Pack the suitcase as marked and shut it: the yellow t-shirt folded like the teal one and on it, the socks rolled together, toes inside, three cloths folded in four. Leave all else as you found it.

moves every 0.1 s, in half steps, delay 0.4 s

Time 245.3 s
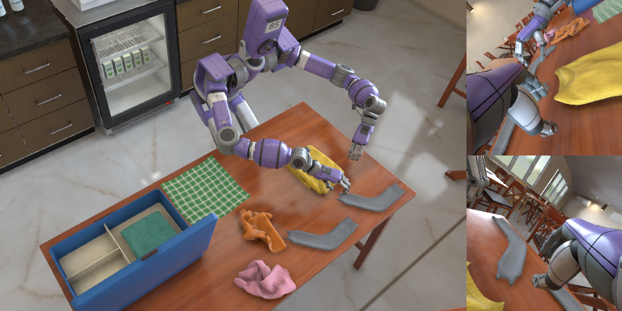C549 R616845505542590487586456475042t515519624i521575625m504575626r487576622e503815538 L641846553491598482546520587051t515486625i521420625m504420626r487419621e639820650

R453502520500466504500 L493508506494512504500
R454506522500464504500 L492508503492512503500
R456506523500464504500 L490508503493512506500
R458508524500466504500 L490510504493512506500
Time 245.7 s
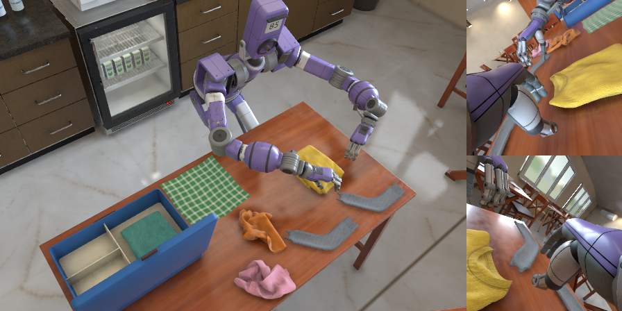C549 R606845508542591498591458497042t515519624i521575625m504575626r487576622e497817537 L639847554484596478553527581051t515486625i521420625m504420626r487419621e639823650

R464508526500468504500 L490510504493512506500
R467512528500466504500 L487514506493512506500
R473524530500466504500 L483522504493514506500
R476536531500468506500 L481526503491516507500
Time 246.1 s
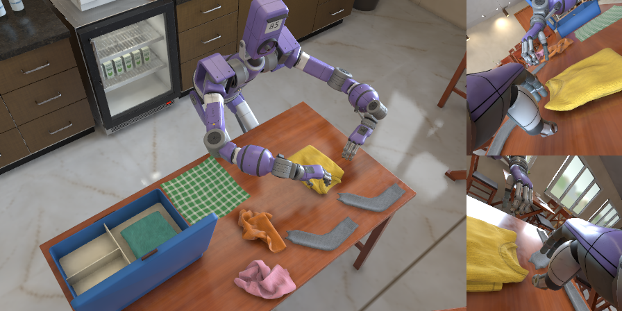C549 R597846514538592508590461521042t515519624i521575625m504575626r487576622e493819538 L637849555479594474559533574051t515486625i521420625m504420626r487419621e638825650

R483542526498474506500e510506502 L481526503493514508500
R491536518499482504500 L484522502495510507500
R496522509 L491512501
R499508504
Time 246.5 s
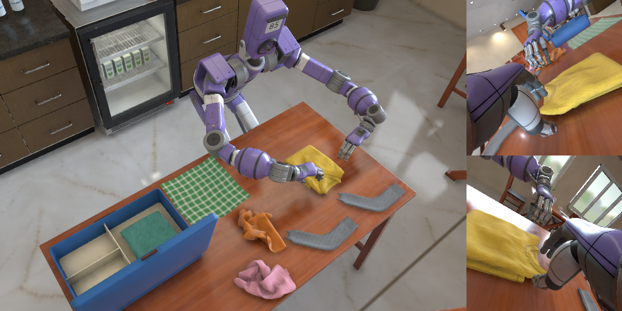C549 R590851521532593517583464543042t515519624i521575625m504575626r487576622e494822538 L633853555471591471565541565051t515486625i521420625m504420626r487419621e636830649

L500500500
hold
R499502502499498502500 L498500499
R504504506499498504500 L486504492504500495500
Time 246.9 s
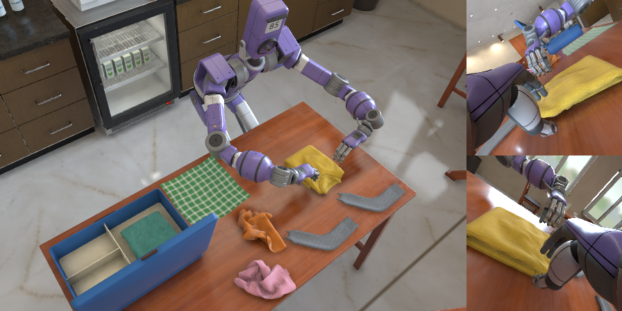C549 R588856523529594518579465550042t515519624i521575625m504575626r487576622e495823539 L631856556467590471566544561051t515486625i521420625m504420626r487419621e635832648

R508508512496500505500 L473508487509500489500
R507512514495500507500 L466510484513500484500e503484488
R507516514495500507500 L468512483516500483500
R506518511495500507500 L479516489514500486500
R504520506495500507500 L489520496508500490500
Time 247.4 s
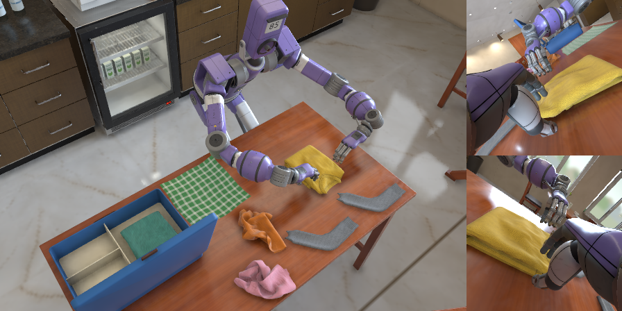C549 R589857524527595518580467551042t515519624i521575625m504575626r487576622e496823539 L629857555470591473567541562051t515486625i521420625m504420626r487419621e635831647

R503522503498500506500 L493524497505500493500
R501524503499500504500 L494524498504500495500
R501520503499500504500 L498520499504500495500
R501516503 L500516500503500497500
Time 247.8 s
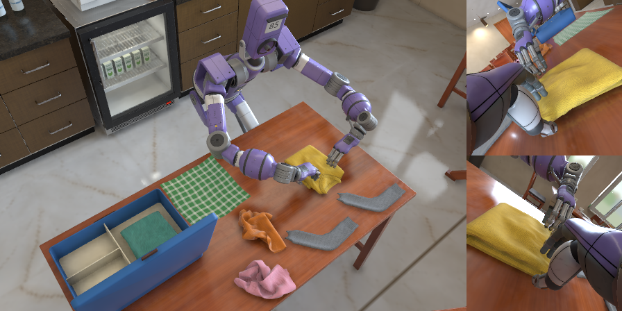C549 R590861527522596514581473552042t515519624i521575625m504575626r487576622e497823539 L623860552481597482571526565051t515486625i521420625m504419626r487419621e635829644

R500508500497500501500 L500510500
hold
Lt501501500
hold
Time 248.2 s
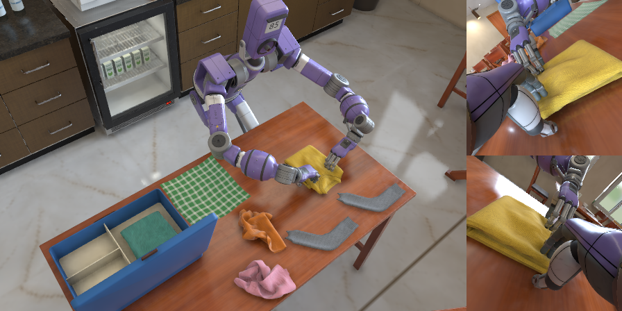C549 R590865527520597513582477552042t515519624i521575625m504575626r487576622e498824539 L623865552484598485572521566051t515486625i521420625m504419625r487419621e634830643

Rt500502501i500497500m500496500r500497500 Lt501496500i500503500m500503500r500503500
R502504501503500499500t500504501i500495500m500494500r500494500 L499506497t500495500i500505500m500505500r500505500
R504504501503500497500t500504500i500495500 L495504496i500505500m500505500
R506504502504500495500t500505500i500495500m500494500r500494500 L493504495499500504500t500495500i500505500m500505500r500505500
R506504502505500493500t500505500i500495500m500494500r500494500 L495504496496500505500t500496500i500505500m500505500r500505500
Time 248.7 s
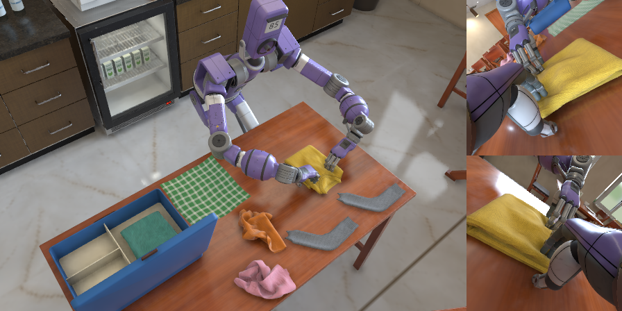C549 R590865527519597512582478553041t515519624i521575625m504575626r487576622e498824539 L623865552485598486572521566051t515486625i521420625m504420625r487419621e634830643

R506504502506500491500i500495500m500494500r500494500 L495504496496500505500t500496500i500505500m500505500
R504504501506500491500t500505500i500495500m500494500r500494500 L495504496496500505500t500496500i500505500m500505500r500504500
R504504501506500490500t500505500i500495500m500494500r500494500 L495504496495500507500t500495500i500505500m500505500r500504500
R504504501507500488500t500505500i500495500m500494499r500494500 L497504497493500508500t500495500i500505500m500505500r500504500
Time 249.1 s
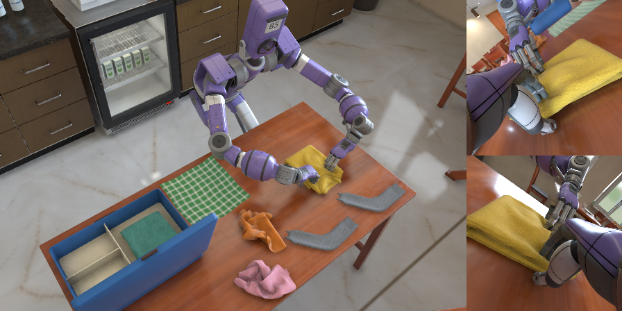C549 R591865528521597514582475552030t515523624i521569625m504568626r487569622e498825539 L622865551483597485572522566041t515481625i521425625m504426625r487425621e634830643

R504504501508500486500t500504500i500495500m500493499r500494500 L497504497493500508500t500495500i500506500m500505500r500504500
R504504501510500487500t499505500i500494500m500494499r500494500 L497504497492500510500t500495500i500506500m500505500r500504500
R504504501506500490500t499505500i500494500m500495500r500494500 L495504496491500511500t500495500i500506500m500505500r500504500
R504502501t499505500i500494500m500495500r500494499 L495506496489500511500t500495500i500506500m500505500r500504500
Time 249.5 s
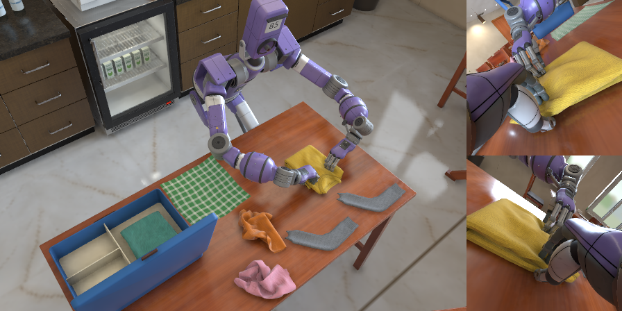C549 R592865528529594519579465551017t516530625i521563626m504560626r487561622e497828540 L621865550479596481571529565029t515476625i521432626m504432625r487431621e633832643

R504502501t500505500i500494500m500495500r500494499 L497504497490500509500t500495500i500506500m500505500r500504500
Rt500506500i500493500m500494500r500494500 L497504497494500509500t500495500i500507500m500505500r500504500
Rt500507499i500492498m500494499 Lt500495500i500507499m500505500r500504500
R500502500t500506499m500496499 L499502497t500494500i500508499m500505500r500504500
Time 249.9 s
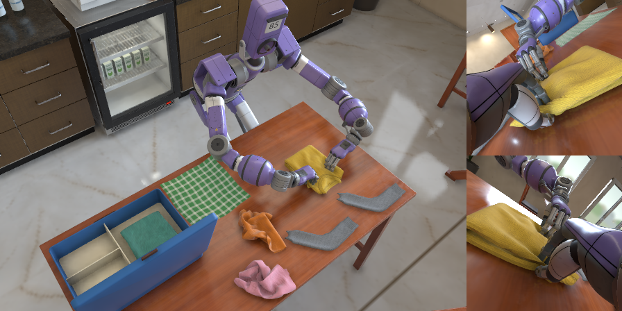C549 R593865529536591522576458549007t515535625i521557626m504555626r487554622e497831541 L620865549473593475568537563018t515470625i521438626m504437625r487435621e632834644

Rt501511497i499493498m500495498 Lt500493500i500508499m500505500r500504500
Rt501517494i499492497m500494497 Lt500492499m500505500r500504500
Rt502522493i499490497m501493497 Lt501497499i500505499m500506500r500505500
Rt502521493 Li500503498m500507499r500505500
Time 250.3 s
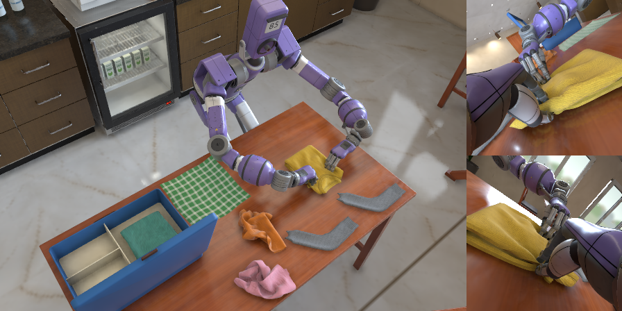C549 R593865529536591522576458549001t515535626i521551626m504551627r487548622e497831541 L619865549469591472567542562009t515467625i521443626m504443625r487440621e631836644

L500504500m500508499r500505500
Lt501487497i499507498m500503498r500507500
L502506501500500500500t501481495i499509497m501504497
L502506501t502476493i499511496m501504496
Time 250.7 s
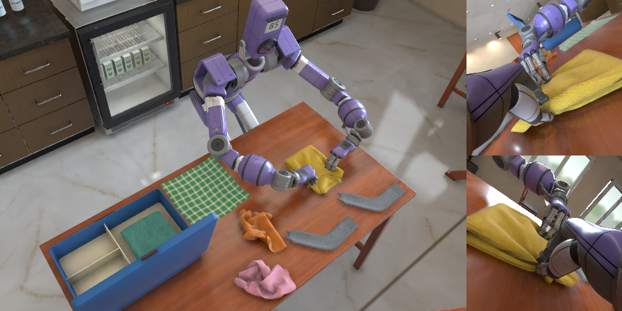C549 R593865529536591522576458549000t515537625i521551626m504550626r487548622e497831541 L619865549469591472567542561006t515467626i521446627m504446627r487445621e631836644

hold
hold
hold
hold
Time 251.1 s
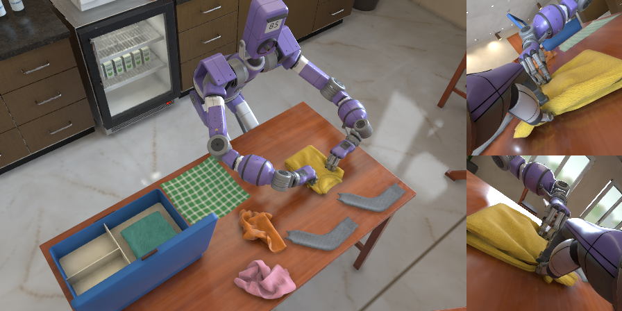C549 R593865529536591522576458549000t515537626i522550626m504550627r487548622e497831541 L619865549469591471567543561003t515466626i522448626m504447626r487451622e631836644

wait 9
R500496500498500499500 L500498500499500497500
R499488502496500499500 L499488502496500494500
R499478502493500497500e483484493 L499478502494500493500
R499470502489500496500 L497470501493500491500
R498464506481502494500 L495464502490500483500e515482521
R496462509473502491500 L493462506486498477500e520480532
R492458514471502491500 L488458513482498475500
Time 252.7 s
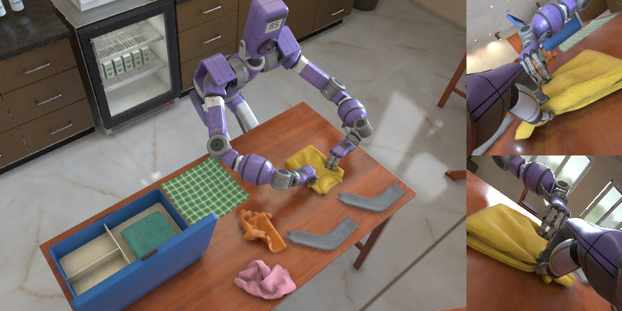C549 R593864529537591521576458550000t515537626i521550626m505550626r487548622e496830541 L619864549470591470568542561003t515465626i522448626m504447626r487452622e632836645

R489458517471502491500 L486458514484498476500
R488456519471504492500 L485456516484496474500
R487456521471504492500 L482456519484496474500
R485452526471504492500 L480452522484496474500
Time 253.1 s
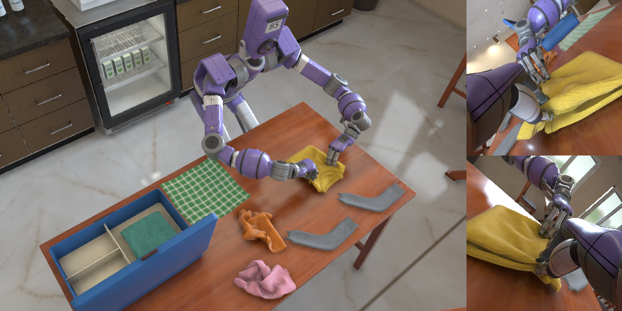C549 R593856530541591508575462555000t515537625i522550626m505549626r487548622e490826539 L618856549482591463572538558003t515465626i522448626m504447626r487452622e635833650

R484452528473504493500 L478452523484496474500
R486462524479504494500 L480462522489496480500
R488474519484504496500 L485472516493498486500
R494486510 L493486508497498492500
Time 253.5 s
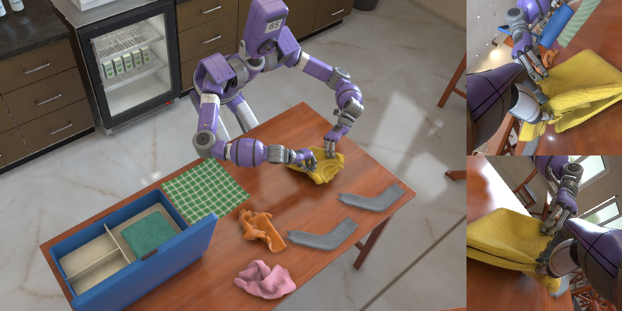C549 R590846534547587484574471561000t515537625i522550626m505549626r487548622e479819538 L615846553503587451578529556003t515465626i522448626m504447626r487452622e639829659

R499494502498500499500 L499496504499500497500
L500500500
hold
hold
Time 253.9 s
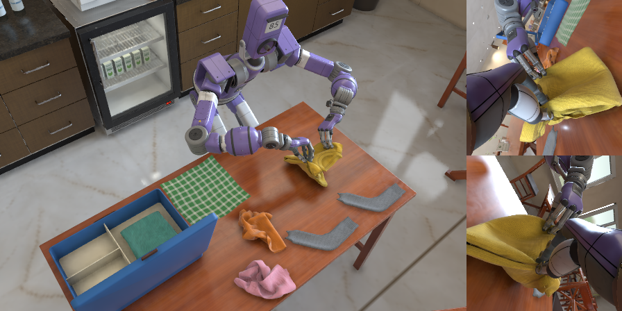C549 R588838538550581469575478562000t515537625i522550626m505549626r487548622e475816538 L612838556516581444580522556003t515465626i522448626m504447625r487452622e641826663

hold
hold
hold
hold
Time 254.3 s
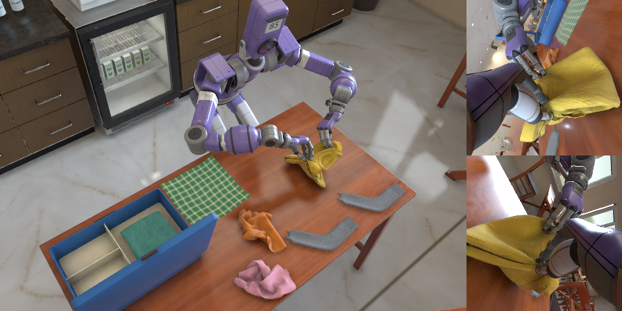C549 R588838538550581469575478562000t515537625i522550626m505549626r487548622e475816538 L612837557517581444580522556003t515465626i522448626m504447625r487452622e641826663

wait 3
R494486504496500499500 L498486506499498497500
R491470507494502498500 L494470510498498495500
R489454511493502497500e492474499 L492454514494498493500
R488446514490502498500e490468498 L491446516494498493500
R485444516492502499500 L491444518497498492500e509468506
R485444516492502499500 L489442517497498492500
R485442516494502498500 L489442517498498495500
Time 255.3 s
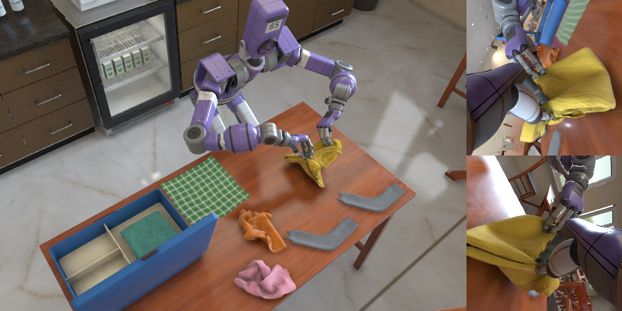C549 R586833539550580467575478562000t515537625i522550626m505549626r487548622e473813538 L611833558519580443580521556003t515465626i522448626m504447625r487452622e642823664

R487444516496502500500 L489444517497498497500
R488442514496502500500 L489442517500498496500
R487442516 L489444517500498496500
R488454513497502501500 L490456513
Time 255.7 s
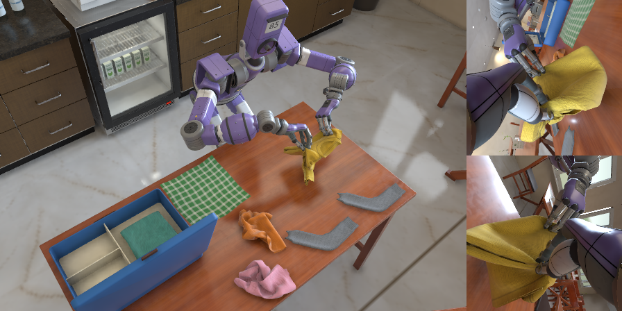C549 R583821542551577461576482563000t515537625i522550626m505549626r487548622e471807538 L609820562524577441580518557003t515465626i522448626m504447625r487452622e643817664

R493470508i498489496 L494468510
R496482505 L498482506500498500500
hold
R500500500
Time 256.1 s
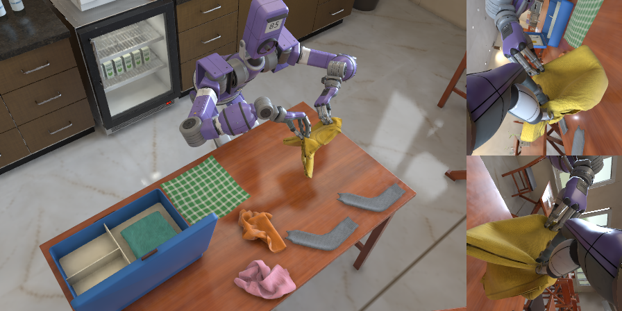C549 R580808545551575458577483562000t515537625i522550626m505549626r487548622e472802538 L607808565527575440580517558003t515465626i522448626m504447625r487452622e644811663

hold
hold
hold
B500499500
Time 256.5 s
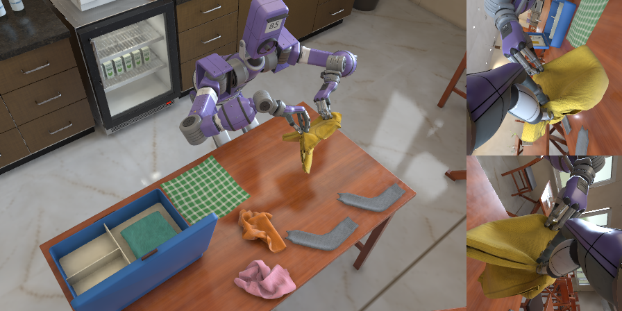C549 R580805546550575457577484562000t514538625i520551626m505550626r487548622e472801538 L606805566528575440580517558003t515465626i522448626m504447625r487452622e644810662

B499497500
B499494500
B499492500
B499491500
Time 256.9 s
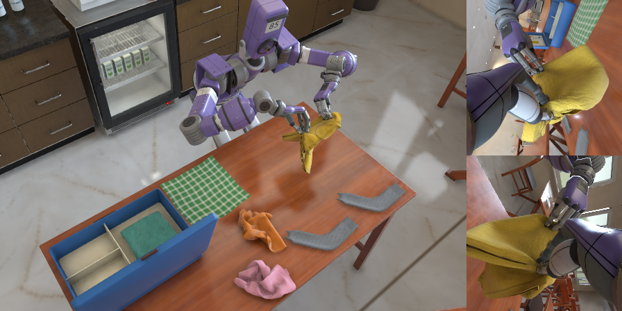C549 R580805546550575457577484562000t514538625i520551626m505550626r487548622e472801538 L606805566528575440580517558003t515465626i522448626m504447625r487452622e644810662

B499489500
B499487500
B498486500
B498484500
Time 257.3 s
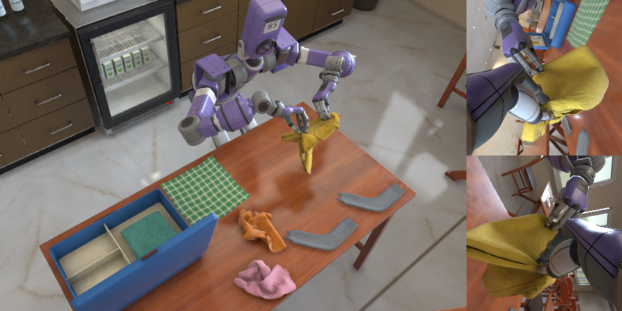C549 R577805545550575457577484562000t514538625i520551626m505550626r487548622e469801537 L604805565528575441580517558003t515465626i522448626m504447625r487452622e641810661

B498482500
B498480500
B498478500
B497476500
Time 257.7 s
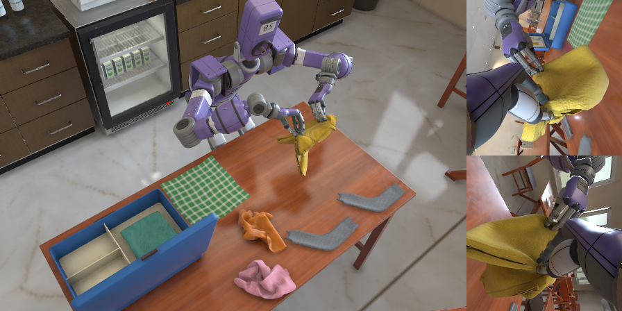C549 R573805542550575458577484562000t514538625i520551626m505550627r487548622e465801534 L600805562528575441580517558003t515465626i522448626m504447625r487452622e637810658

B497475499
B497474499
B497473500
B497471500
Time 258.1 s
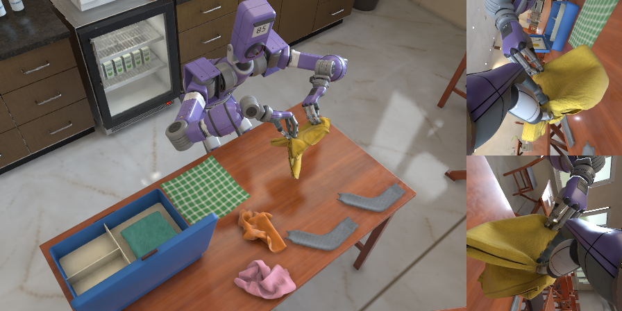C549 R565805537550575457577484562000t514538625i520551626m505550627r487548622e456801528 L591805557528575440580517558003t515465626i522448626m504447625r487452622e627810652

B497469500
B496468500
B496467500
B496466500
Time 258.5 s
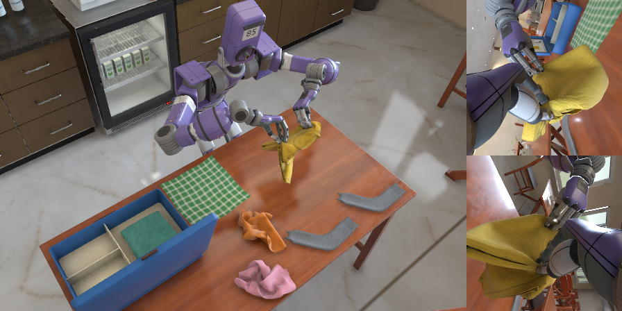C549 R556805532550575457577484562000t514538625i520551626m505550627r487548622e448801524 L582805552528575440580517558003t515465626i522448626m504447625r487452622e620810648

B496465500
B496465500
B496463500
B496463500
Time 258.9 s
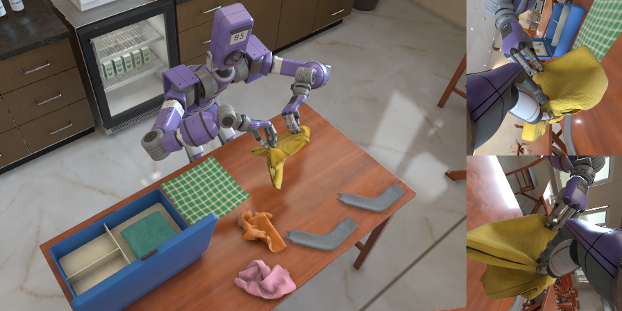C549 R542805524550575457577484562000t514538625i520551626m505550627r487548622e433801515 L569805544528575440580517558003t515465626i522448626m504447625r487452622e605810639

B496462499
B496462499
B496461500
B496460500
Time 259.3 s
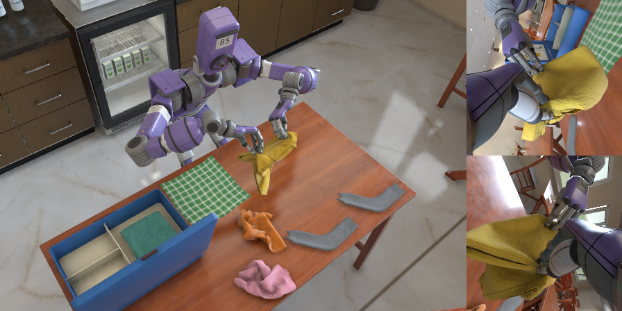C549 R530805517550575457577484562000t514538625i520551626m505550627r487548622e422801508 L557805537528575440580517558003t515465626i522448626m504447625r487452622e594810632

B496460500
B495460500
B495460500
B495460500
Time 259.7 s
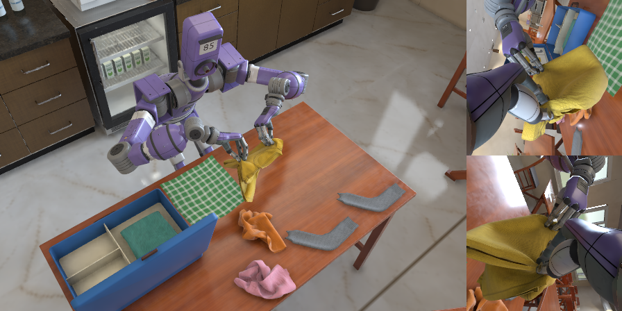C549 R514805506550575457577484562000t514538625i520551626m505550627r487548622e404801497 L540805526528575440580517558003t515465626i522448626m504447625r487452622e576810621

B496460500
B496460499
B496460499
B496461500
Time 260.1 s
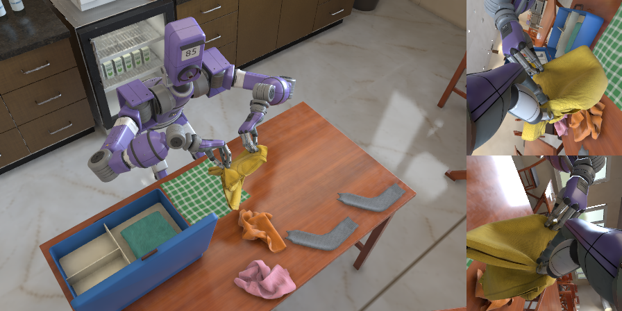C549 R498805497550575457577484562000t514538625i520551626m505550627r487548622e388801488 L525805517528575440580517558003t515465626i522448626m504447625r487452622e561810612

B495460500
B495461500
B496462500
B496463500
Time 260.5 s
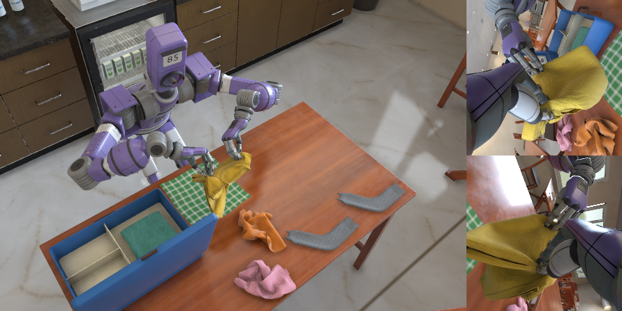C549 R485805489550575457577484561000t514538625i520551626m505550627r487548622e377801481 L511805509528575440580517558003t515465626i522448626m504447625r487452622e549810605

B496463500
B496463500
B496464500
B496465499
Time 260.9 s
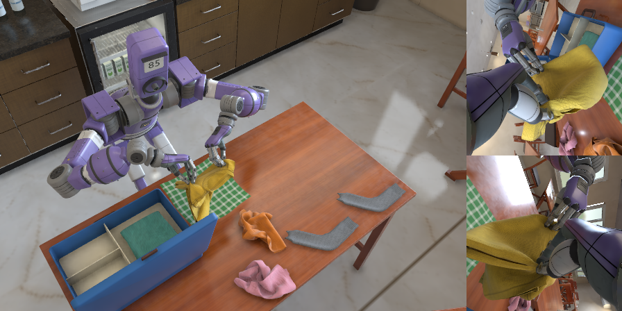C549 R468805479550575457577484561000t514538625i520551626m505550627r487548622e359801470 L495805499528575440580517558003t515465626i522448626m504447625r487452622e531810594

B496468499
B497468500
B497470500
B497471500
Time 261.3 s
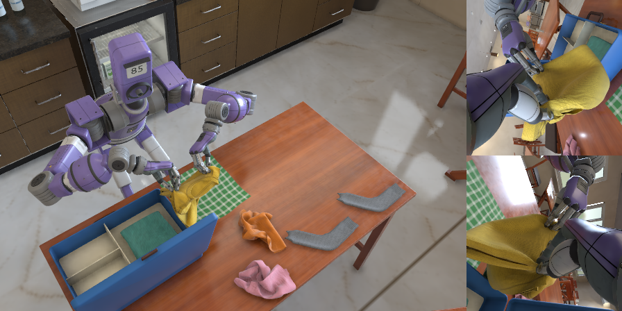C549 R454805471550575457577484561000t514538625i520551626m505550627r487548622e345801462 L481805491528575440580517558003t515465626i522448626m504447625r487452622e517810585

B497472500
B497473500
B497474500
B497476500
